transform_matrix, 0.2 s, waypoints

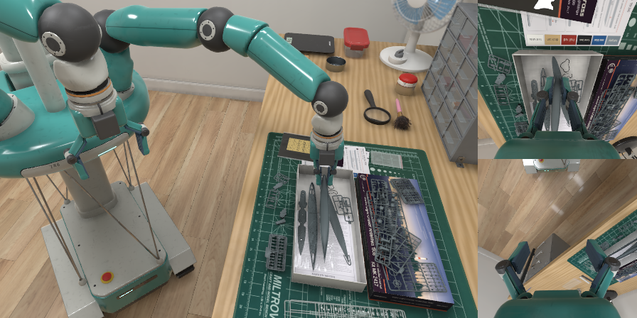R 505 39 989, 0 0 -100, 0 100 0, 96. L 630 475 799, 7 12 -99, 69 71 13, 13. Camera 978 -24 1402, -60 41 -69, 57 82 0
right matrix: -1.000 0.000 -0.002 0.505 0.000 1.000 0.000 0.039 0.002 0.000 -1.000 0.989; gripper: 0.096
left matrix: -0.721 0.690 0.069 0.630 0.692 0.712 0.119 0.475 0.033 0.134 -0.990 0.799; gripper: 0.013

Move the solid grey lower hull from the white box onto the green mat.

right matrix: -1.000 0.000 -0.001 0.504 0.000 1.000 0.000 0.039 0.001 0.000 -1.000 0.989
left matrix: -0.721 0.689 0.070 0.626 0.692 0.712 0.117 0.471 0.031 0.133 -0.991 0.837; gripper: 0.000
